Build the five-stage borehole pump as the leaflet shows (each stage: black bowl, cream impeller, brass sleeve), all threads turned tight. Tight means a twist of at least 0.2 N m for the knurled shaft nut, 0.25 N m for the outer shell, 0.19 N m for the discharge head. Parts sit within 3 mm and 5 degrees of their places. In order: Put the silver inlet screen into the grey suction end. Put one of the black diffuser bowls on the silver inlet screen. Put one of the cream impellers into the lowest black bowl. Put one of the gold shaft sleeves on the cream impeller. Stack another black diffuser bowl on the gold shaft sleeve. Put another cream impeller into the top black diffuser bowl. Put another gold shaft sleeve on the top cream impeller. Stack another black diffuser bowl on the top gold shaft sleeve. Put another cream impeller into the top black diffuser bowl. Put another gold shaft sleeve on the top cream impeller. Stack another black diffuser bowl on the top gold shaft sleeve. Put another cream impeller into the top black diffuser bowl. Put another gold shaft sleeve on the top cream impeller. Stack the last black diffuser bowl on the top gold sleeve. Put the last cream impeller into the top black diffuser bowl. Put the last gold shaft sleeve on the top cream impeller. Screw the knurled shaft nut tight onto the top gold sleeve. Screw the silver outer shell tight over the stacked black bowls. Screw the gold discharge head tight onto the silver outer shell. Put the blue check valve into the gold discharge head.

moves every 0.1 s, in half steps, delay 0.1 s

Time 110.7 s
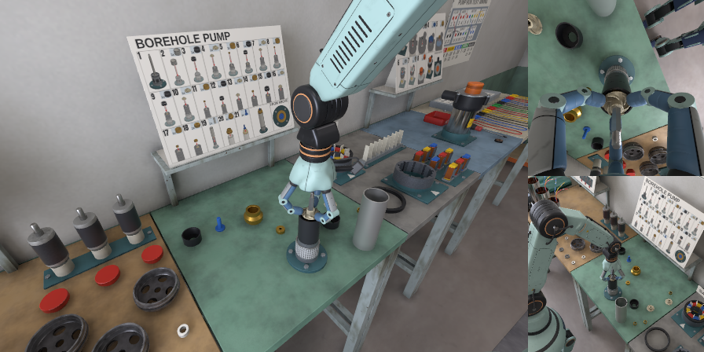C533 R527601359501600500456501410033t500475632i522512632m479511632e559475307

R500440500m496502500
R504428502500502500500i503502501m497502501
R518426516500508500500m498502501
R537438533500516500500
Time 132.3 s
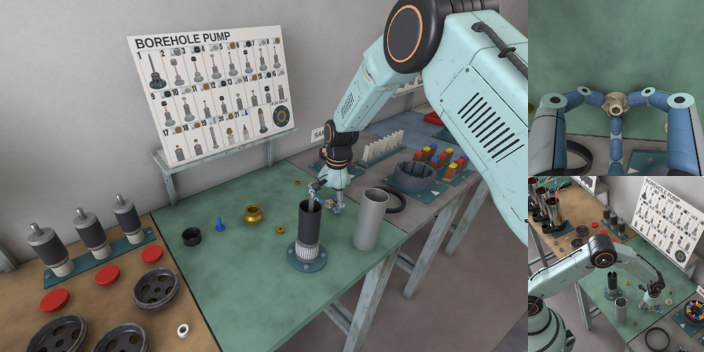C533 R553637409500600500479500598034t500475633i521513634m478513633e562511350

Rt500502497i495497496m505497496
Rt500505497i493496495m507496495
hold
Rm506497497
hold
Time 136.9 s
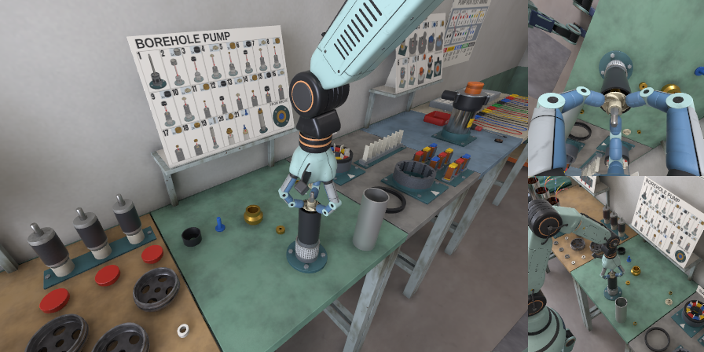C533 R527595359502600504439499579033t500474633i521512633m479511632e561472303

R500462500t500495500i504502500m496502500
R500450508t500496500i505503500m496503500
R502448522m497502500
R503474548500502500500
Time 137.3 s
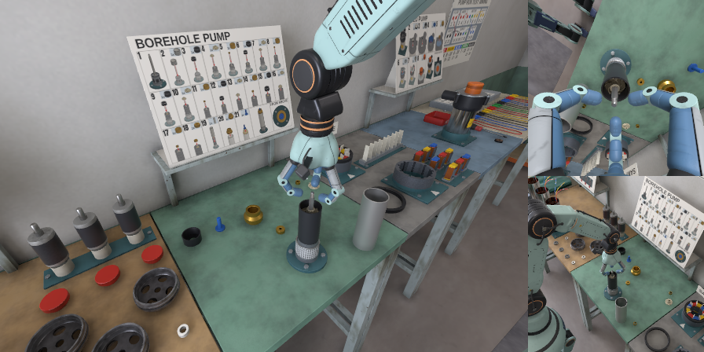C533 R527585361502600504439498579042t500470632i525514633m475514632e564470299

R501510572500504502500m499501500
R501534590502506502500
R504544594502508504500
R503548592502508504500
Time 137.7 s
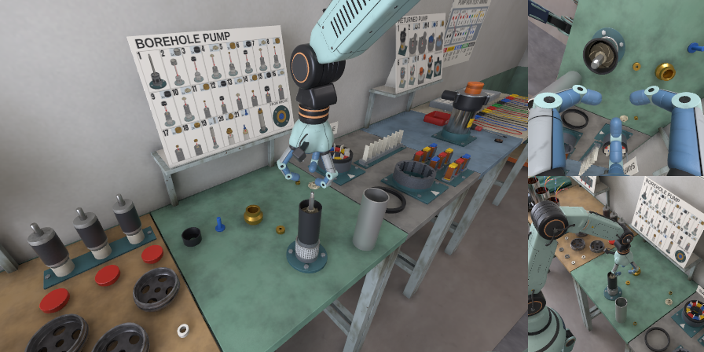C533 R527590379500600504442497582043t500470632i526515633m475515632e559477313

R503552592504508504500
R503556592506508506500
R503558592506508506500
R503556590504508506500
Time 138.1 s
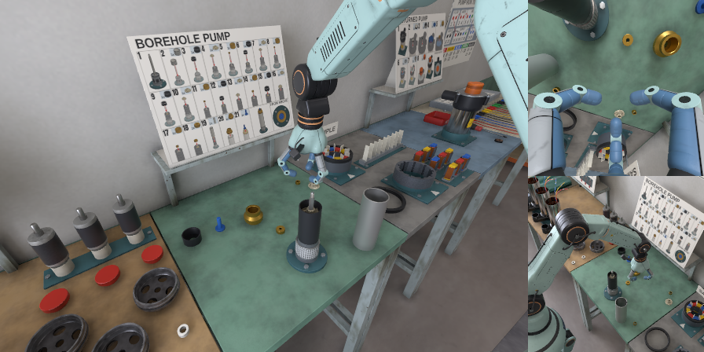C533 R528600397498600505447494585043t500470632i526515633m474515632e557485325

R503558590504510506500
R501558588506510504500
R503562590506508504500
R503562588506508506500
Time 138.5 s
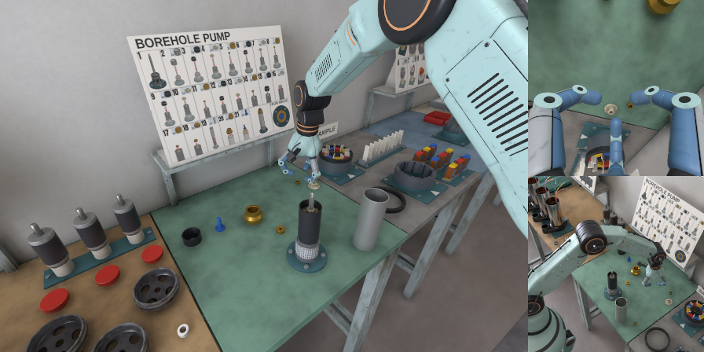C533 R529613417495600508453491588043t500470632i526515633m474515632e555500341

R503560584506508504500
R501556574504506504500
R501550562504504504500
R501540548
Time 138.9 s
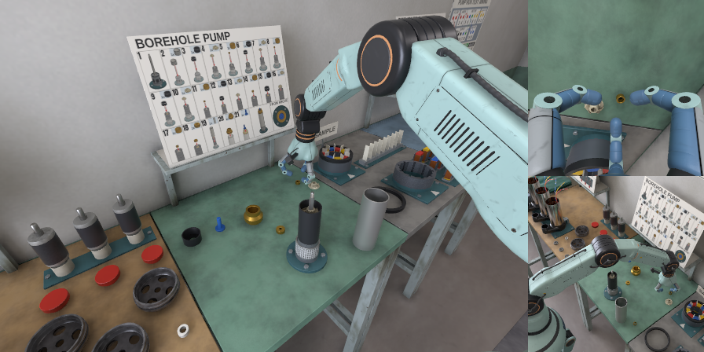C533 R530626434492599510458488590043t500470632i526515633m474515632e555519353

R501530532
R500516514
R498506504
hold
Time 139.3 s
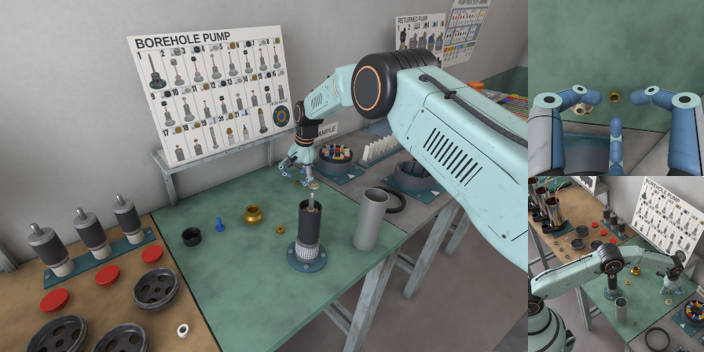C533 R530631440492599511458487590043t500470632i526515633m474515632e555530357

R500500500
hold
hold
hold
R500514502t500506500i496498500m504498500
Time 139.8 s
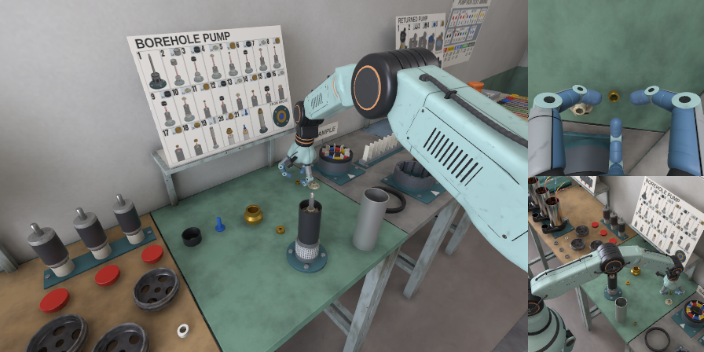C533 R530631440492599511458486590043t500470632i526515633m474515632e555530357

R500526502
R500526502t500505500i496498500m504498500
R500520500t500503500i496498500m504498500
R500510500t500500499i497498499m503498499
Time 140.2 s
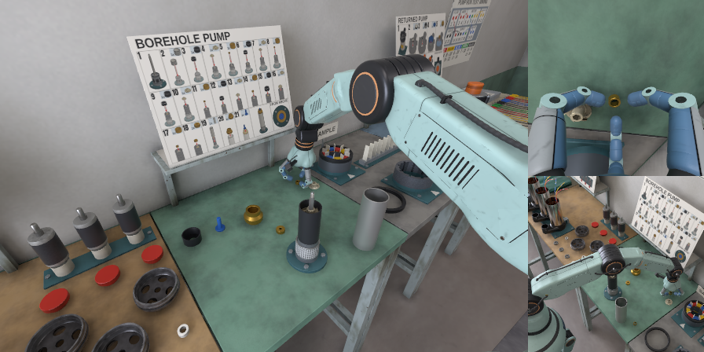C533 R530635440492599511458486590034t500476632i522513633m478513632e555533358

Rt500506496i490494494m510494494
Rt500501500i497498499m503498499
Rt500506498i492495496m508495496
Rt500498502i502501503m498501503
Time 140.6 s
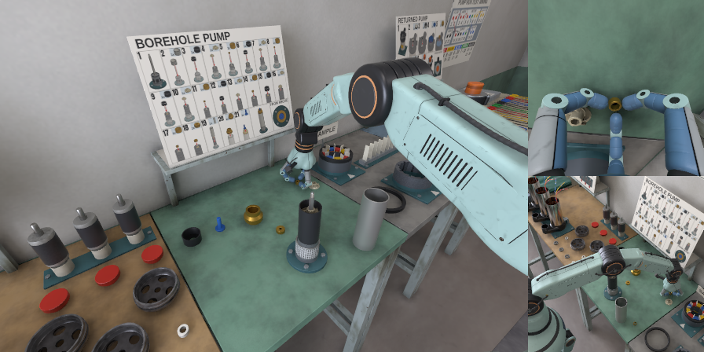C533 R530637440492599511458486590021t500480630i515509629m485509629e555534358

Rt500502502i499500503m500500503
Rt500502502i499500503m501500503
Rt500505501
Rt500505500i496498500m504498500
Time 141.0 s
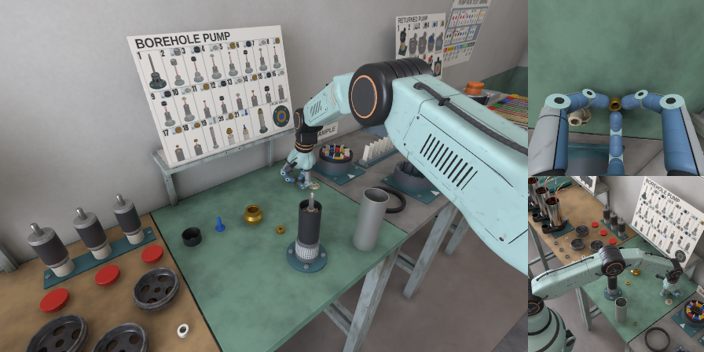C533 R530637440492599511458486590018t500482633i514508632m486508632e555534358

Rt500505500i496497500m504498500
Rt500500499i500499500m500499500
Rt500502498i497498497m502498498
Rt500504496i495497495m505497495
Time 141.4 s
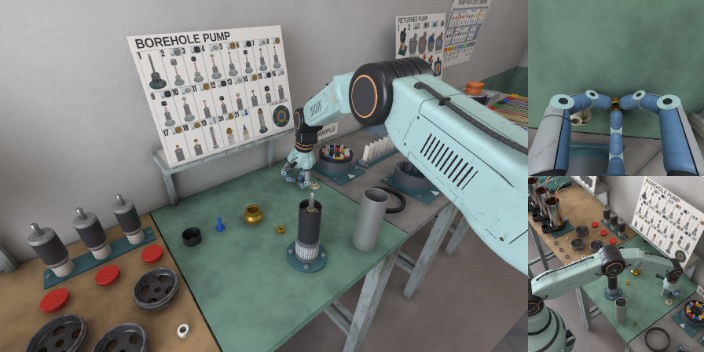C533 R530637440492599511458486590014t500484633i512507633m487507633e555534358

Rt500505497i493496495m507496495
hold
hold
R500486496m505497497
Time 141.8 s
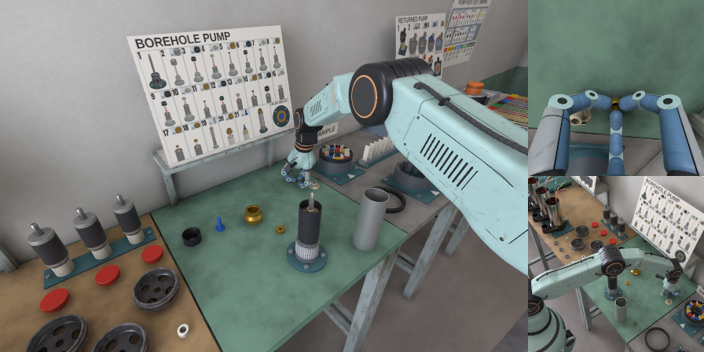C533 R530637440492599511458486590012t500485632i512507632m488507631e555534358

R502468490
R508450478
R511440462
R509432444
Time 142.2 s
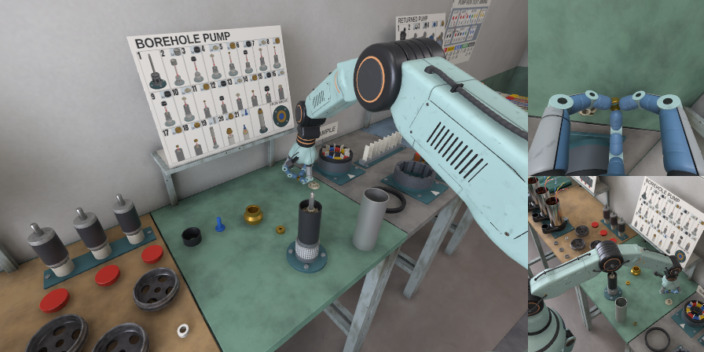C533 R531629436492599512458486590012t500485632i512507632m488507631e556527356

R505430432
R501432426
R501436422
R499436420
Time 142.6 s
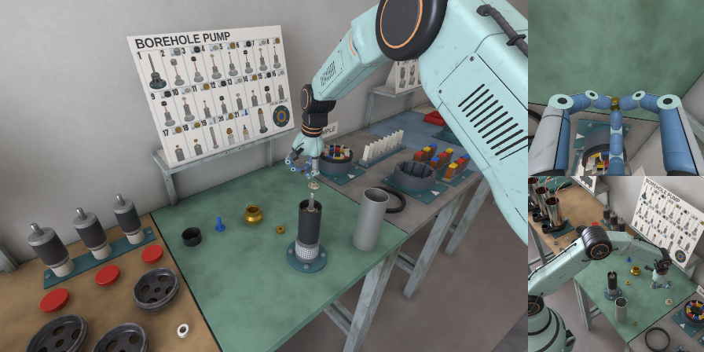C533 R532614421492599512459485590012t500485632i512507632m488507631e557506345

R497440420
R497442416
R495444414
R495446412
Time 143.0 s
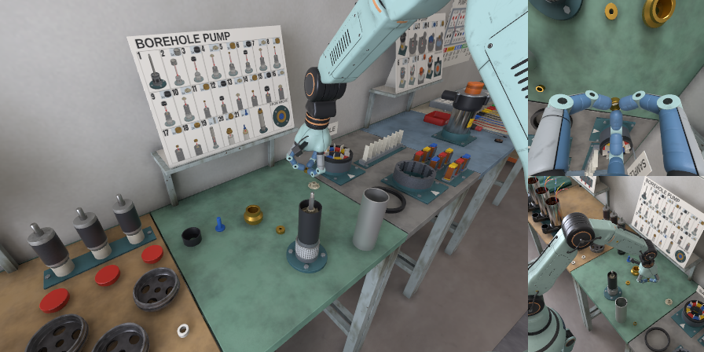C533 R531600403492599512459485590012t500485632i512507632m489507632e559489330

R493448412
R491450412
R491452412
R491454412
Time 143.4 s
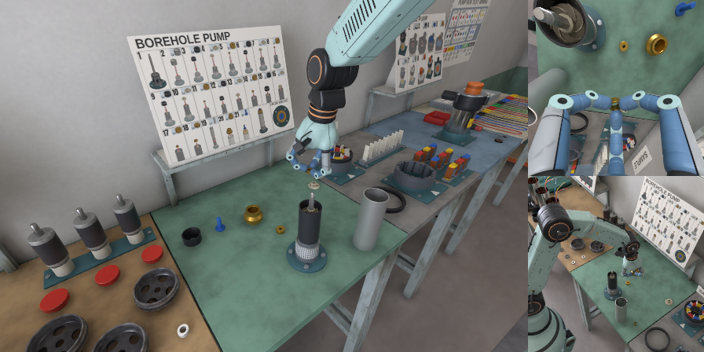C533 R530589384492599512459485590012t500485632i512507632m489507632e562476313

R491460412
R491470418
R491478428
R493494450
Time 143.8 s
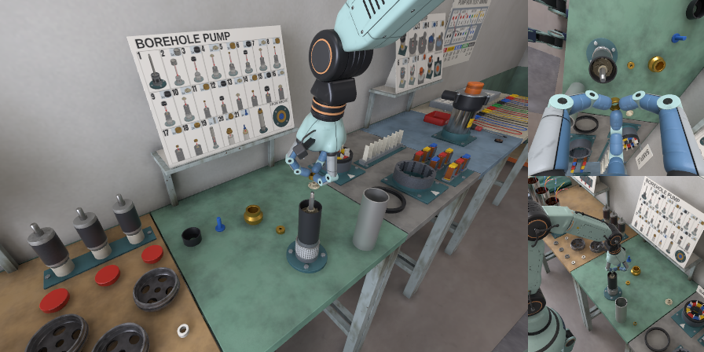C533 R528581365492599512458486590012t500485632i512507632m489507632e567469297

R495508468
R496508486t500505497m505496497
R500502496
hold
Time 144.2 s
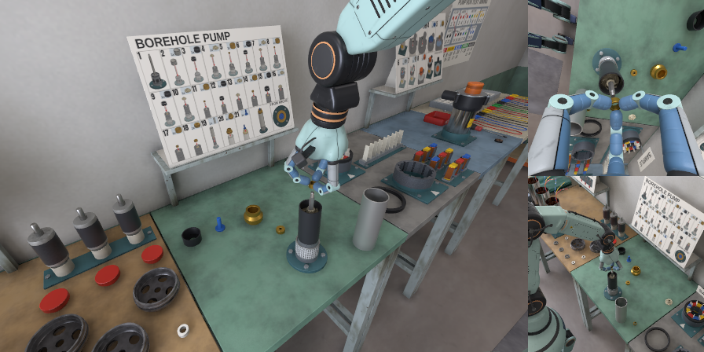C533 R527581359492599512458486590012t500485632i512507632m489507632e569467292

R500500500
hold
hold
R500514500
R502526500502500502500
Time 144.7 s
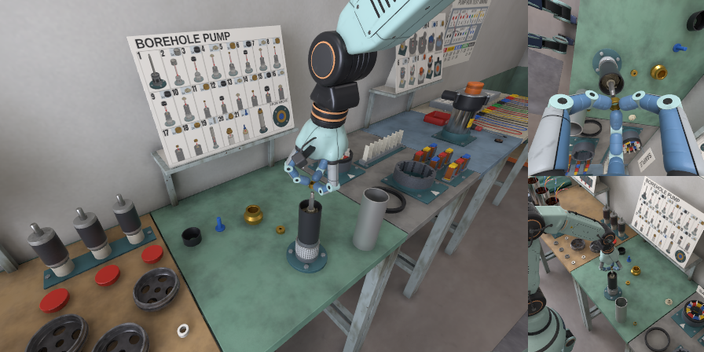C533 R527583359492599511459486590012t500485632i512507632m489507632e568468293

R500528500
R500526498
R500530498
R500530500
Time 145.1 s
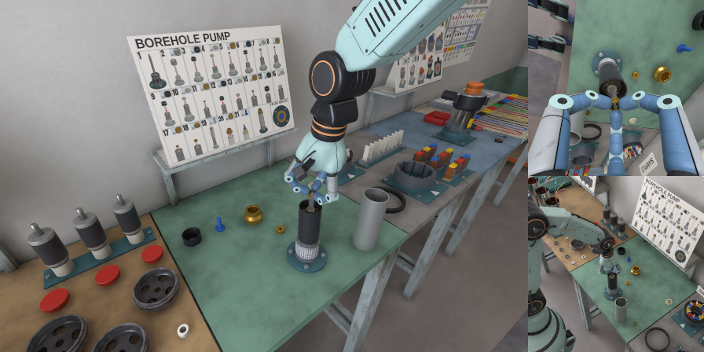C533 R527589359491599512459485590012t500485632i512507632m489507632e566469296

R500530500
R500526500
R500514500
R500504500
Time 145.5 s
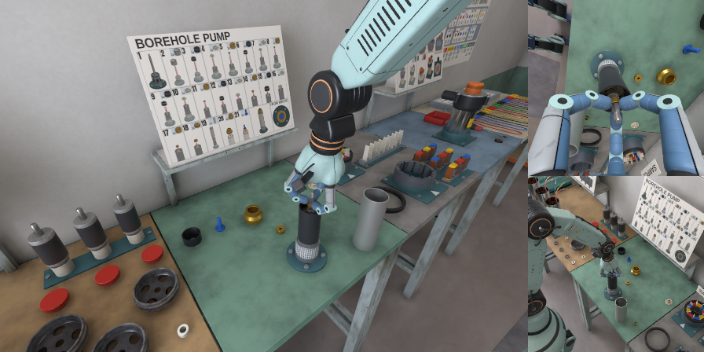C533 R527594359491599512459485590012t500485632i512507632m489507632e565470299

Ri494497496m504495496
hold
hold
R500498500t500503498i497498498m502498498
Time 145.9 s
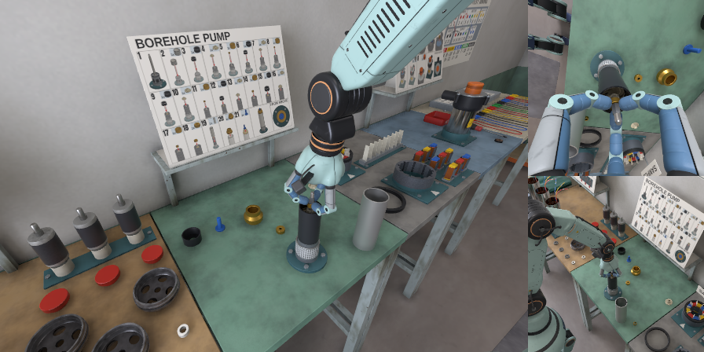C533 R527594359491599512459485590012t500485632i512507632m488507632e564470299

R500494500t500500499i500499500m500501500
R500478500t500498500i502501500m498502500
R500462500t500495500i504502500m496503500
R494450502t500489500i510506500m491505500
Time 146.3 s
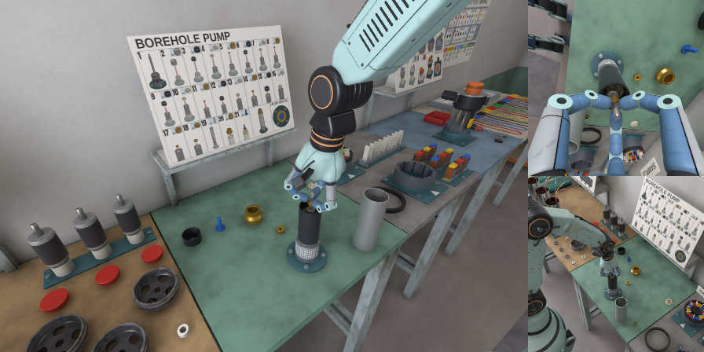C533 R527591359491599512459485590014t500483632i512507632m487508632e565469298

R482450502500496500500t500484503i519511507m481511507
R454472509498488498500t500482510i521512513m480511513
R430500513498478498500t500483513i516510512m484509512
R414520517496470498500
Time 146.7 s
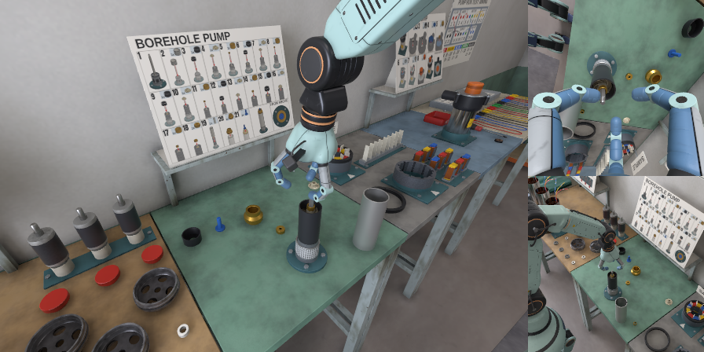C533 R520583360491599511453486587057t500465639i532518642m468518641e567468295

R412528517496464498500
R416530515498462498500t500498501
R422530513498462498500t500500499
R428532515498464498500
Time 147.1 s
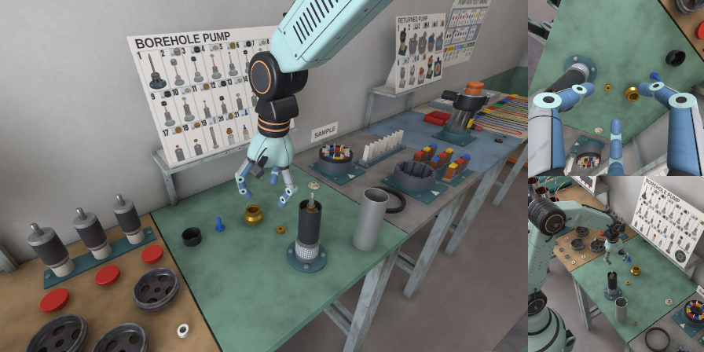C533 R501589363491599506431490571070t500457646i537522646m463521645e555475305

R430534515498464496500
R430534513498462496500
R432532511498462498500
R434534513500464498500
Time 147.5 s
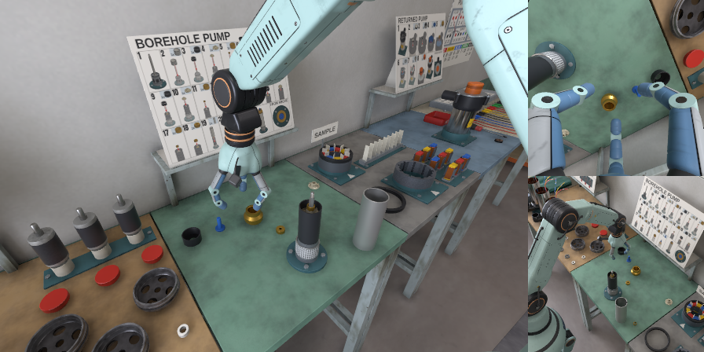C533 R486596366494600502413494549070t500457645i537522646m463521645e543484314

R432536513500464496500
R432538513500464496500
R430542513500464498500
R426546513502464498500
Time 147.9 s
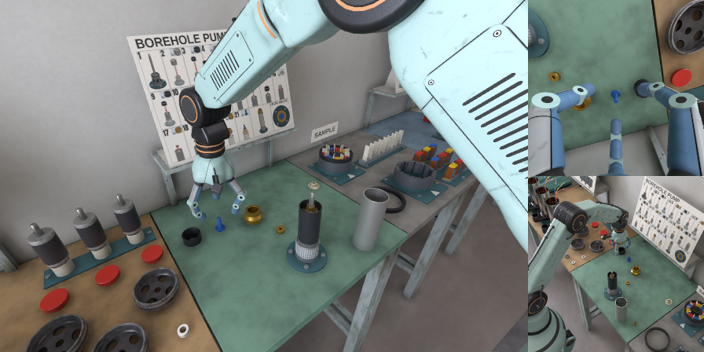C533 R470605369497600499403497522070t500457645i537522646m463521645e531496320

R426550513502464496500
R428554513502468496500
R438552511502474498500
R458544509502484500500
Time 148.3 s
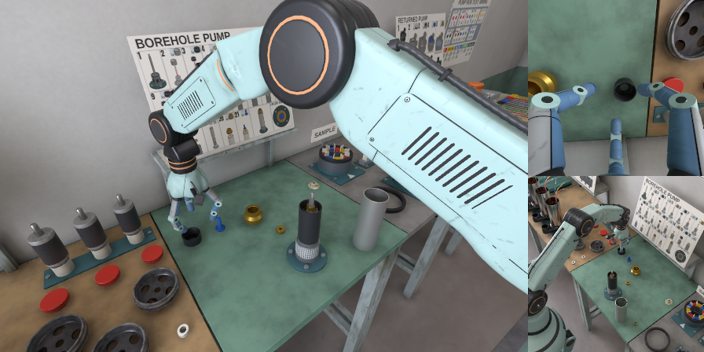C533 R455616372500600499400500497070t500457645i537522646m463521645e519513324

R476534504
R488516502500498502500
R496504500
hold
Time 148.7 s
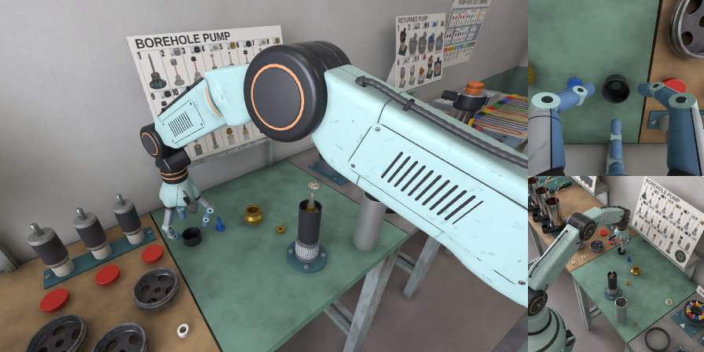C533 R450622373500600500400500491070t500457645i537522646m463521645e514523326

hold
hold
R500522500
R500542502
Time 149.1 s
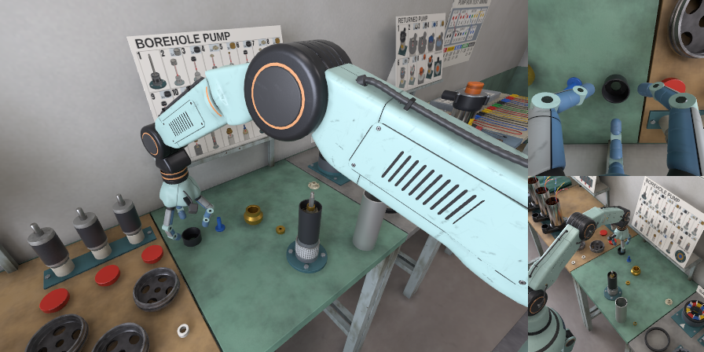C533 R450622373500600500400500491070t500457645i537522646m463521645e514523326

R500544502
R500530500
R500514498
R500504500
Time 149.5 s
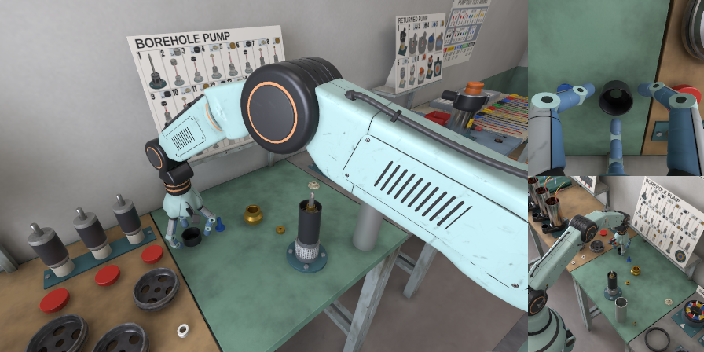C533 R450631373500600500400500491070t500457645i537522646m463521645e512528327

hold
hold
Rt500508501i491494501m509495501
Rt500511501
Rt500509501
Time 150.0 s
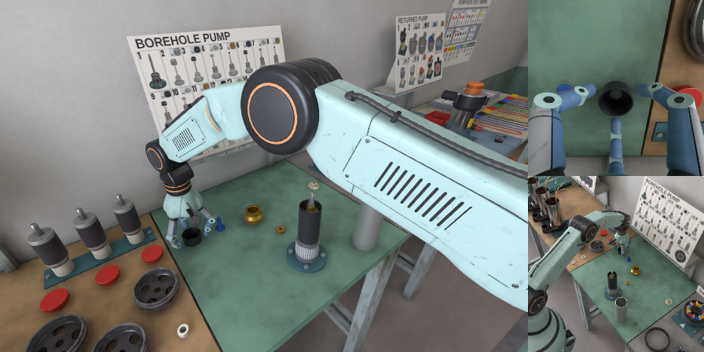C533 R450631373500600500400500491061t500461646i533519646m467519646e512528327

hold
hold
Ri498499500
Rt500502500i497499500
Ri496498500
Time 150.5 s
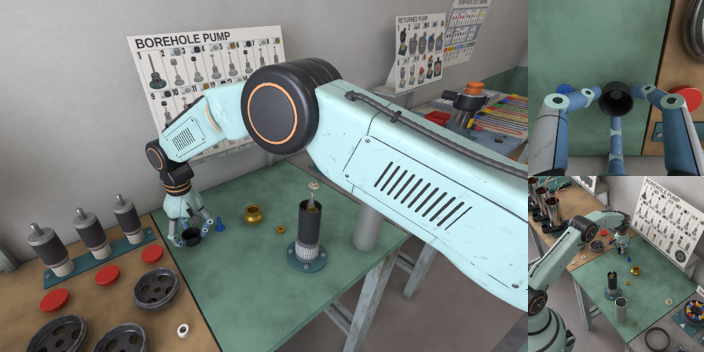C533 R450631373500600500400500491049t500467647i529516647m472516646e512528327

Rt500502500
Rt500502500i497497499
Rm501499500
Ri497497498m502499501
R500498500i498497498
R502482500t500502499i499497498m503499501
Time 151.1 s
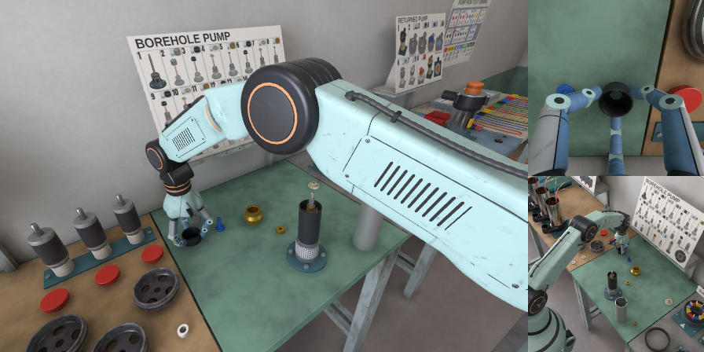C533 R450631373500600500400500491048t500468647i527516647m472516647e512528327

R508464498
R528446494
R548434491
R564428489
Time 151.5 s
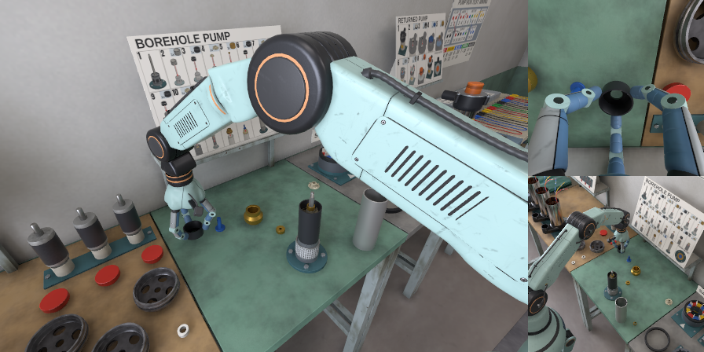C533 R454622372500600500400500491048t500468647i528515646m473516648e515521326

R576428487
R584428485
R584432485
R588432485
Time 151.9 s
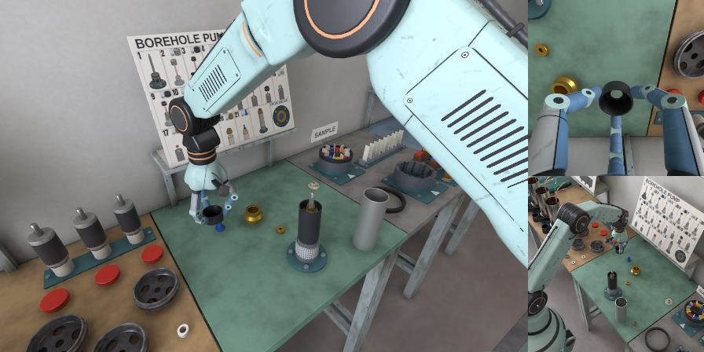C533 R471606369499600500400499491048t500468647i528515646m473516648e527501322

R590434485
R590436485
R588440483
R592440483
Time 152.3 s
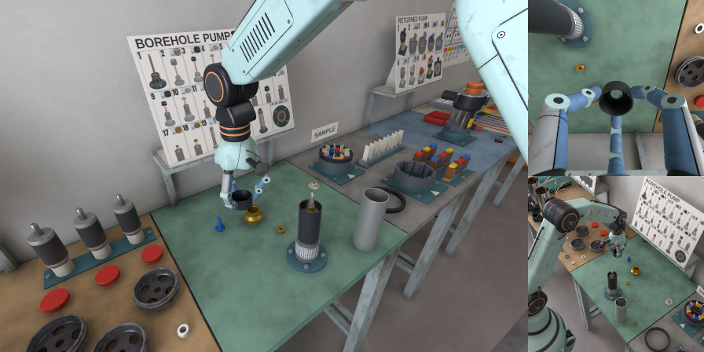C533 R493590365499600500400499491048t500468647i528515646m473516648e546481312

R592442485
R594444484
R594450482
R590456485
